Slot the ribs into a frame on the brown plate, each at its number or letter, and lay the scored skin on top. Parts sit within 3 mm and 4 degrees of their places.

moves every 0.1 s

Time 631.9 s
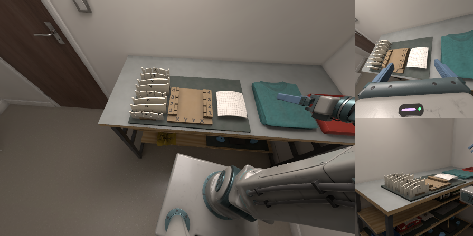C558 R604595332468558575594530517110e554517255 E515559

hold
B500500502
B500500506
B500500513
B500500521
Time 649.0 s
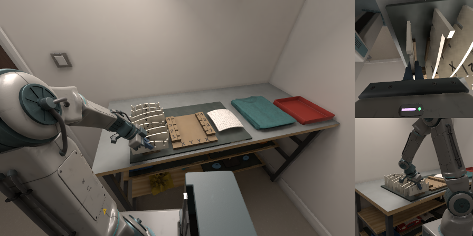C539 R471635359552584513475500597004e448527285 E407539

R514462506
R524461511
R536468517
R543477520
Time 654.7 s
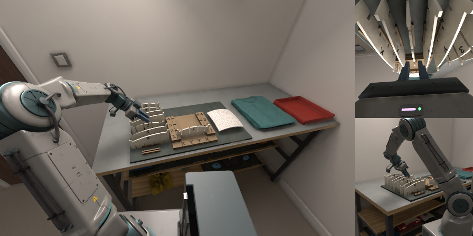C539 R463621393561577516475500597022e428539302 E407539

R499542500
R501533500
R500523499
R500513500
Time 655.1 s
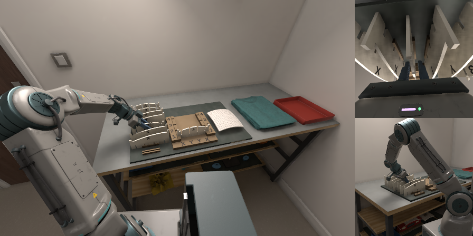C539 R463633393561577516475500597022e424544307 E407539

hold
R500501500
hold
hold
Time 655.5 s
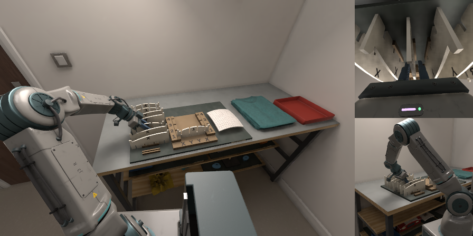C539 R463635393561578516475500597022e424545307 E407539

R500500500500500500478
hold
hold
hold
hold
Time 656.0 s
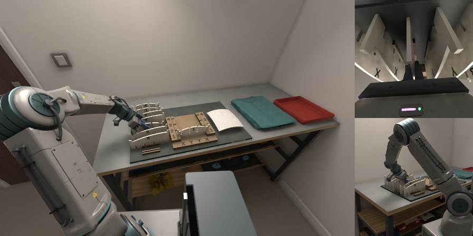C539 R463635393561578516475500597004e424545307 E407539

hold
R500497500
R500492500
R501482500
R502472500
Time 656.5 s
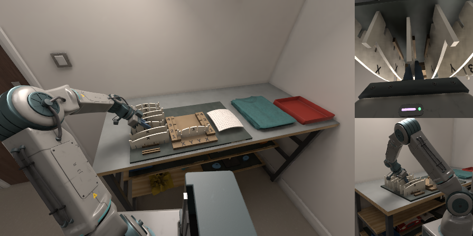C539 R463631393561578516475500597004e425543306 E407539

R508463500
R518457500
R531460501
R543469502
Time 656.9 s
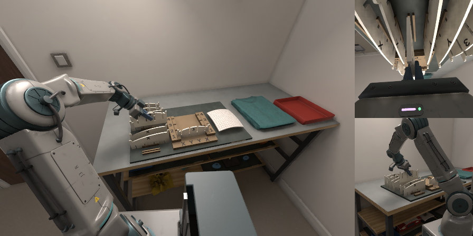C539 R470615393561578516475499597004e432537302 E407539

R551479502
R554485502
R555488502
R555489502
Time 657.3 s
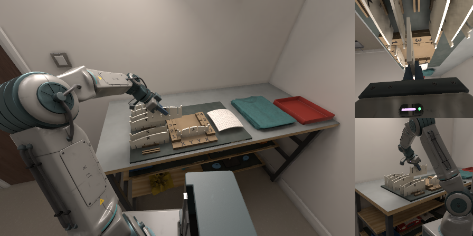C539 R491608394561578516475500597004e441534303 E407539

R555491502
R555493502e522499510
R551502502
R545516502
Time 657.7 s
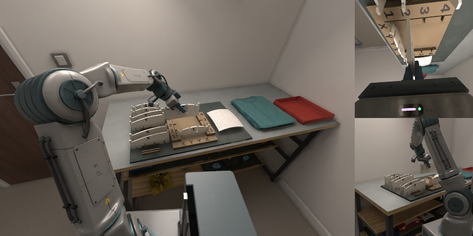C539 R511605395561578516475500597004e449534307 E407539

R532529501
R518536501
R507533500
R502524500
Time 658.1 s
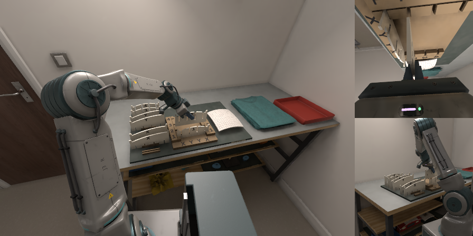C539 R523619395561577516475500597004e450538314 E407539

R500513500
hold
hold
hold
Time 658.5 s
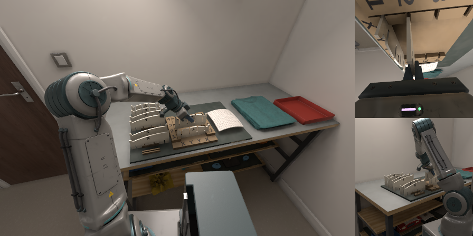C539 R523622396561578516475500597004e449539316 E407539

R500503500
R500506500
R501509500
R501510499
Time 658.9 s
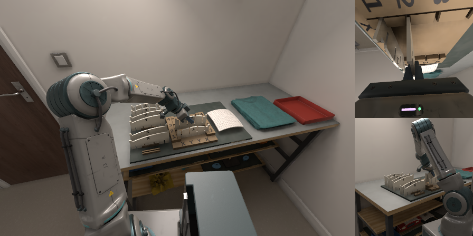C539 R523625396561577516475500597004e449540317 E407539

R500511499
R500512500
R500513500
R501510500
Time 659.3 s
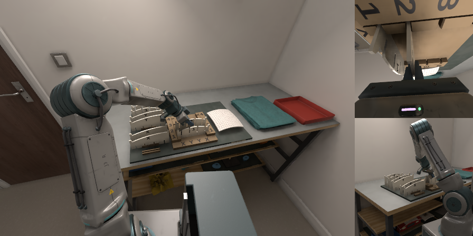C539 R523630395561577516475500597004e448542319 E407539

R500506500
hold
hold
R500502500500500500517
hold
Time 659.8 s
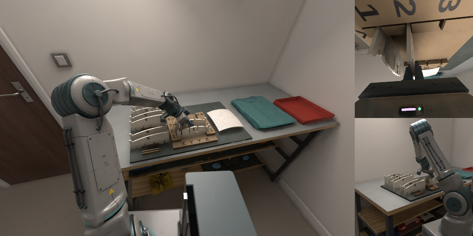C539 R523630396561578516475500597012e448542320 E407539

hold
hold
R500496500
R500491500
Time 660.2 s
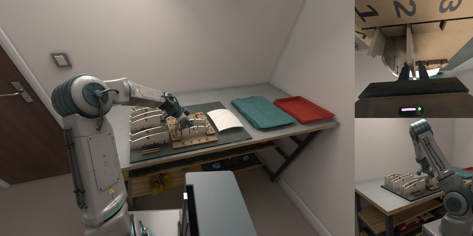C539 R523630396561578516475500597022e448542320 E407539

R500480500
R500468500
R498456501
R495449502
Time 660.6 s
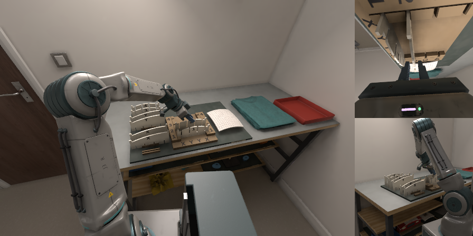C539 R523619396561578516475499597022e449538314 E407539

R485449507e505488482
R472457513500500499500
R460470518
R452485522
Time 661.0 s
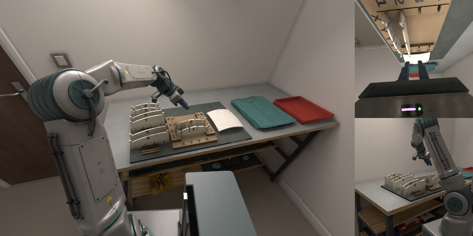C539 R513601400562577516475499597022e449535309 E407539

R449495524500500499500
R448500525
R447501524500500499500
R447501524500500499500
